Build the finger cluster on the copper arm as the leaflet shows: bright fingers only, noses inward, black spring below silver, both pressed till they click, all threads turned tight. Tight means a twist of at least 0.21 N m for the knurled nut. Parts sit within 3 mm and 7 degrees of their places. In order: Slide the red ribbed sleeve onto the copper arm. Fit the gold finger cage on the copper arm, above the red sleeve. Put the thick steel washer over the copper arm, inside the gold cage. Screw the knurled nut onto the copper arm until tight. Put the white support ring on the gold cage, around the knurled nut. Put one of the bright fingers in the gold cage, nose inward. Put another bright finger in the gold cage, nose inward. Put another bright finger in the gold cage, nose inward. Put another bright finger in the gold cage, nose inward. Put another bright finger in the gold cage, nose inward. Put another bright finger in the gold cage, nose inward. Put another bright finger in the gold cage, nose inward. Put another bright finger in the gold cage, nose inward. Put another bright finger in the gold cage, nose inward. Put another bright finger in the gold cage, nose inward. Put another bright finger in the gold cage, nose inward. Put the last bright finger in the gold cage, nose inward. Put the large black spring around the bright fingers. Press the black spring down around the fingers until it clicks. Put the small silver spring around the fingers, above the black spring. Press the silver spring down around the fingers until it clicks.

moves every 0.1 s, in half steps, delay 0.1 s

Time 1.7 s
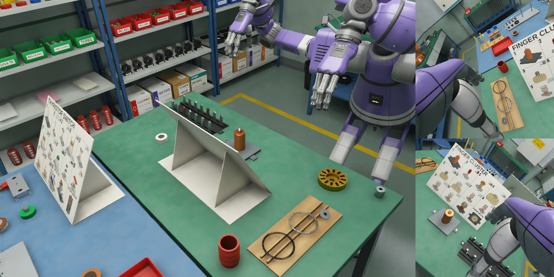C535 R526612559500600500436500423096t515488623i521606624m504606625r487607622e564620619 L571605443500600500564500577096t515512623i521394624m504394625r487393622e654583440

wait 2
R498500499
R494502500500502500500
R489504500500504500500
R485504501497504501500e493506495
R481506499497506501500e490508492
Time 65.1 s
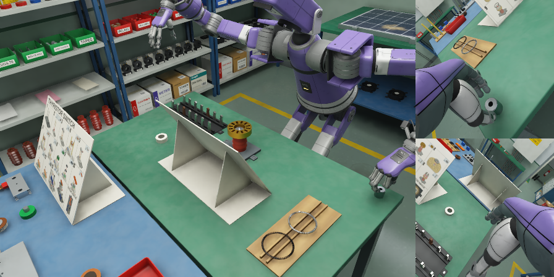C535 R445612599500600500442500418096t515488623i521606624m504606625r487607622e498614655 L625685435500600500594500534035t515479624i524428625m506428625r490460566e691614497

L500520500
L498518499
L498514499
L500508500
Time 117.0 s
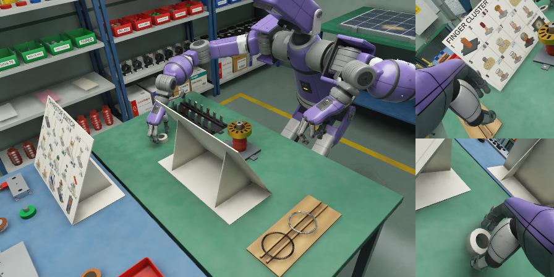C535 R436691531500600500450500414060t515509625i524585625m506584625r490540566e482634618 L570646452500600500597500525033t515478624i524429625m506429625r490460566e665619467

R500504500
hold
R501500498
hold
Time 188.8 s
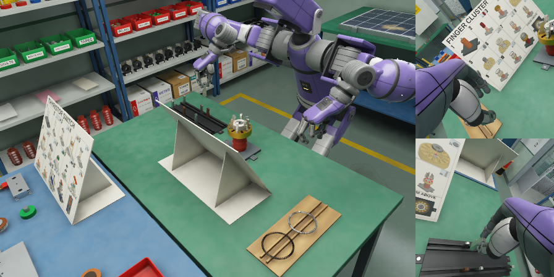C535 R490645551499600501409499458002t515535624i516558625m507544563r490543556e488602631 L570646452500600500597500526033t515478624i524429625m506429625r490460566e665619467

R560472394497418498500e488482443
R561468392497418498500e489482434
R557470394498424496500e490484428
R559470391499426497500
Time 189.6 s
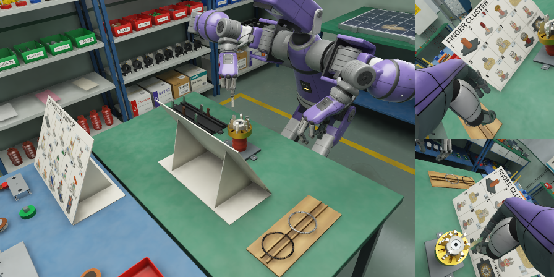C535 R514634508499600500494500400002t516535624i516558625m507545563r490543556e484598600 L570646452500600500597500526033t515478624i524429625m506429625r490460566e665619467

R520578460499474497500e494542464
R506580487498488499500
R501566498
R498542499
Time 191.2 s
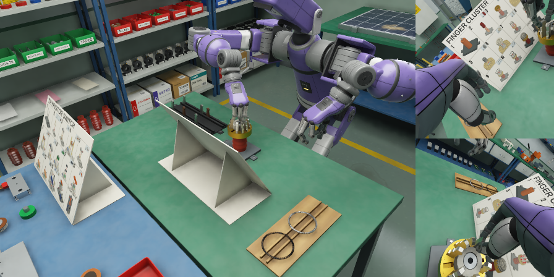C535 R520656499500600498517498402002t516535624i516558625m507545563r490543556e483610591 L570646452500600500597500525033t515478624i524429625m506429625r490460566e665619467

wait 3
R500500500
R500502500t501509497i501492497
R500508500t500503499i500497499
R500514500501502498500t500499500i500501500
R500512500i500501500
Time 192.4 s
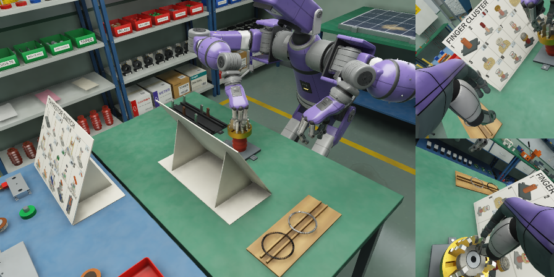C535 R520658499501600498516498401006t516532624i516561625m507545563r490543556e482611591 L570646452500600500597500525033t515478624i524429625m506429625r490460566e665619467

Ri499503500m500500502r500499502
R500496500m500497504r500498506
R499464502498498499500m500499507r500497507
R497430505500494500500m499500504r500498506e504466509
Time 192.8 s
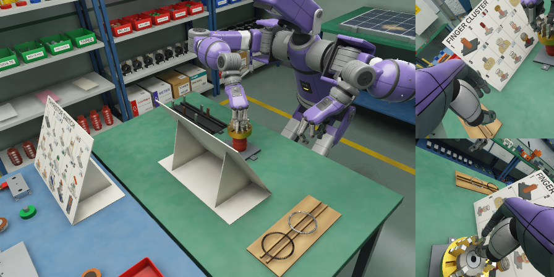C535 R520658499501600498516498401010t515529624i515565625m507544564r490542558e482611591 L570646452500600500597500525033t515478624i524429625m506429625r490460566e665619467

R483418525502488501500m499500503r500499504e502464527
R466424545500484500500m499501504r500500503e498480550
R448468566500480500500m500501504e491512572
R435520580502478501500m500501504e491534584
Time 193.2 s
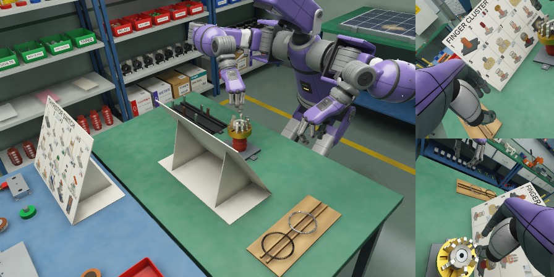C535 R515641506501600497526497403010t515529624i515565625m506543571r490540565e482606602 L570646452500600500597500525033t515478624i524429625m506429625r490460566e665619467

R431550587503476499500e495546588
R433556586503476499500e502548581
R432556585502476501500m500500501e508542580
R433554583502476501500e512534566
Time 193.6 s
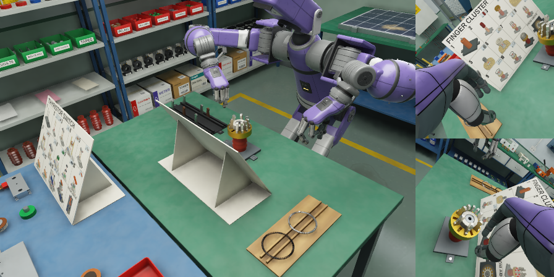C535 R501650522501600498541498409011t515529624i515565625m506544573r490540566e482614617 L570646452500600500597500525033t515478624i524429625m506429625r490460566e665619467

R432556585502476501500e515532563
R432556585502478501500e517526557
R436556583502480501500e515520544
R439556577502482501500e515520537
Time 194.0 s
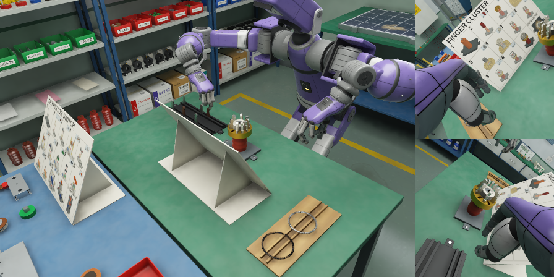C535 R486662541500600499556499417011t515529624i515565625m506544574r490540566e485621631 L570646452500600500597500525033t515478624i524429625m506429625r490460566e665619467

R449556565502486501500e513516529
R459560552502492501500e509512520
R477556530502496501500
R490546513
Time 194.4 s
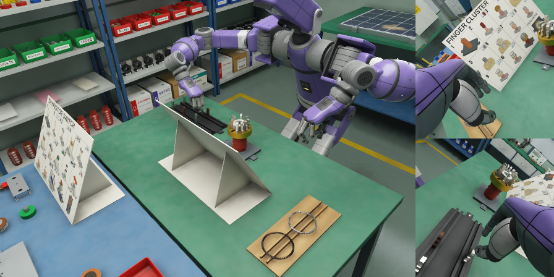C535 R475675555500600499564499423011t515529624i515565625m506544574r490540566e488625638 L570646452500600500597500525033t515478624i524429625m506429625r490460566e665619467

R496528502502500501500
hold
R501500498
hold
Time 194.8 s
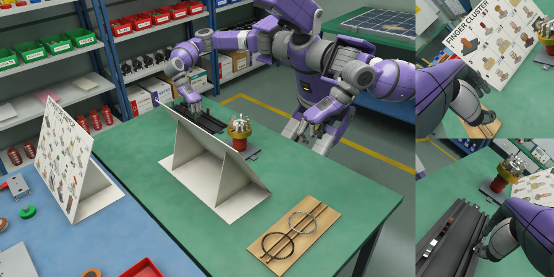C535 R474681557500600500565500424011t515529624i515565625m506544574r490540566e488627638 L570646452500600500597500525033t515478624i524429625m506429625r490460566e665619467

Rt499501500i500497500
R501500498t500504500i501495500
R501502498i501495500
R501502498t500504500i501494500
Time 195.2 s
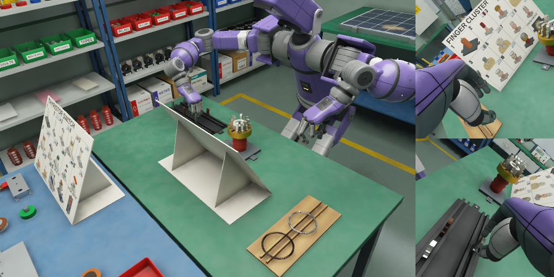C535 R474681557500600500565500424007t515531624i516562626m506544574r490540566e488627638 L570646452500600500597500525033t515478624i524429625m506429625r490460566e665619467

Rt500503500i500495500
Rt499503500i500495500
Rt500502500i500497499
Rt500506498i501493497m500500498r500500498
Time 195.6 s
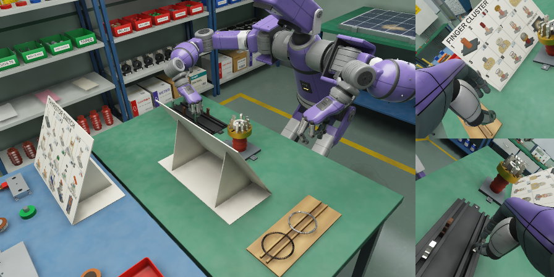C535 R474681557500600500565500424003t515533625i516559626m506544574r490540566e488627638 L570646452500600500597500525033t515478624i524429625m506429625r490460566e665619467

Rt501511496i502489495m500500497r500500497
hold
Rt502512497i502489497m500500497r500500497
R501480498500502500500m500500497r500500497
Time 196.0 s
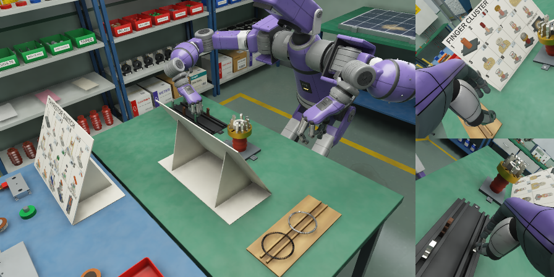C535 R474681557500600500565500424002t515534624i516557625m506544571r490540563e488627638 L570646452500600500597500525033t515478624i524429625m506429625r490460566e665619467

R503440495500504500500m500500497
R514410485500510500500m500500497r500500497
R534400467500516500500
R556404447500522500500m500500497r500501497e494468487
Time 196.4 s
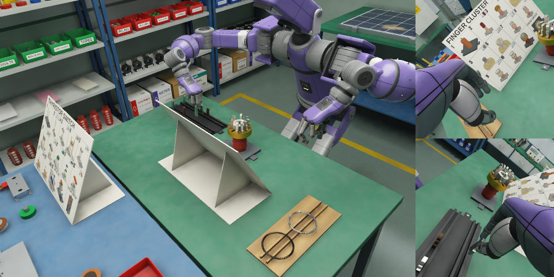C535 R478664553500600500559500419002t515534624i516558626m506544567r490540559e488623638 L570646452500600500597500525033t515478624i524429625m506429625r490460566e665619467

R569420432498524499500e490468475
R577430423499526497500m500500497r500501498e484470457
R580436420499526497500e481470446
R580436420498526499500e485460437
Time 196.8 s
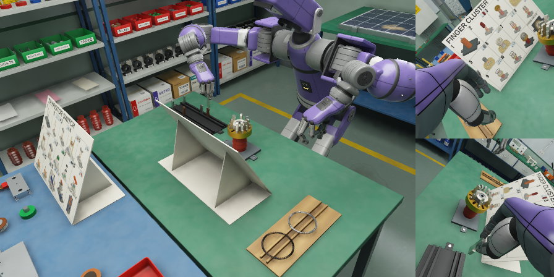C535 R494648537500600500542500409002t515534624i516558626m506544564r490542557e484616629 L570646452500600500597500525033t515478624i524429625m506429625r490460566e665618467

R580436420498528499500m500501498r500501499
R580448422498526499500
R580474422498524499500
R566512435498520499500
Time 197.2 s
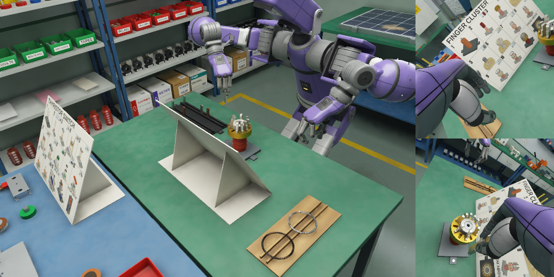C535 R510638521500600499526499403002t515534624i516558626m506545563r490542556e482608617 L570646452500600500597500525033t515478624i524429625m506429625r490460566e665619467

R536556464498512499500e498506461
R513578487e496524488
R501568498e497526498
R500548500
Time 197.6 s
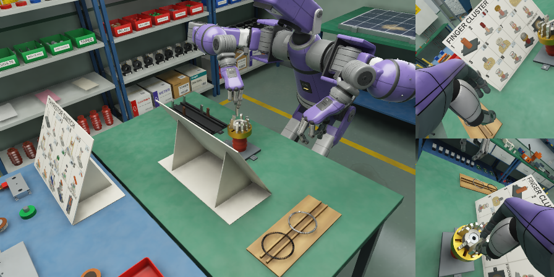C535 R517649514500600499519499402002t515534624i516558626m506545562r490542556e482608606 L570646452500600500597500525033t515478624i524429625m506429625r490460566e665619467

R500522500
hold
R499500502
hold
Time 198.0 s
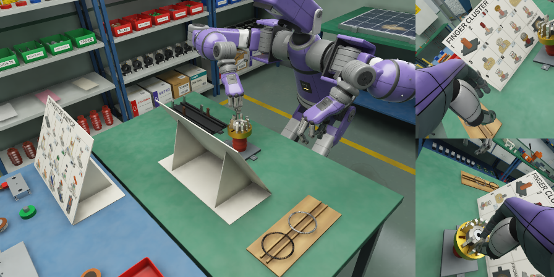C535 R517654514501600499519499402002t515534624i516558626m506545562r490542556e481610606 L570646452500600500597500525033t515478624i524429625m506429625r490460566e665619467

hold
R499502497500502500500
R501502494499504502500
R503504495
R501506498
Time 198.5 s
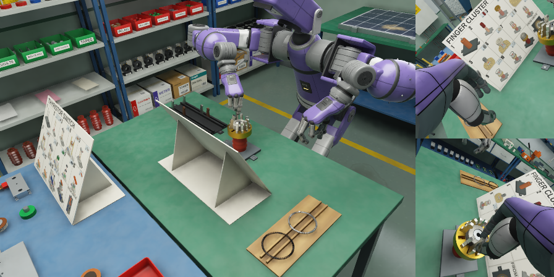C535 R517654513500600498517498401002t515534624i516558626m506545562r490542556e481610606 L570646452500600500597500525033t515478624i524429625m506429625r490460566e665619467

R500508500
R499508502
hold
hold
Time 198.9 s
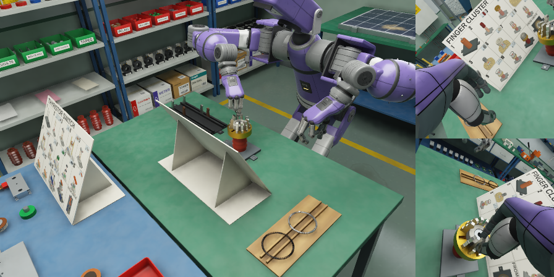C535 R517655513500600498517498401002t515534624i516558626m506545562r490542556e481611606 L570646452500600500597500525033t515478624i524429625m506429625r490460566e665619467

hold
hold
hold
hold
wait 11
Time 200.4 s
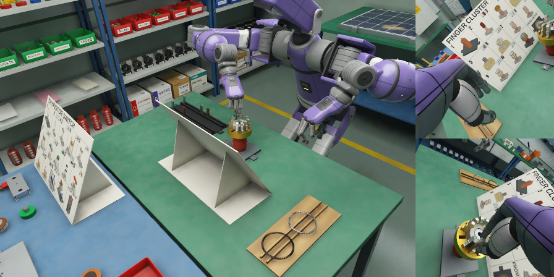C535 R517656513500600498517498401002t515534624i516558626m506545562r490542556e481611606 L570646452500600500597500525033t515478624i524429625m506429625r490460566e665619467

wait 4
R501508498500502500500t501506498i501494498
R501516498t500499500i500499500
R500514500i500501500
R500508500t500499500i500502500
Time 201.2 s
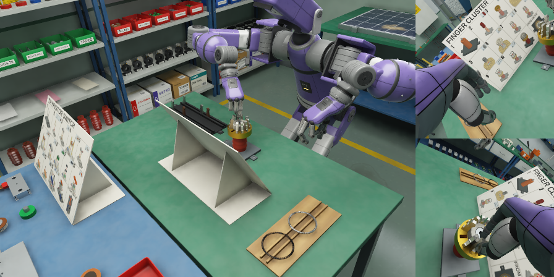C535 R517658513500600498516498401004t515533624i516558626m506545562r490542556e481612606 L570646452500600500597500525033t515478624i524429625m506429625r490460566e665619467

Rt500498500i500502500
Rt500497500i499503500
Rt500495500i499506500m500499504r500499504
Rt500497500r500499505
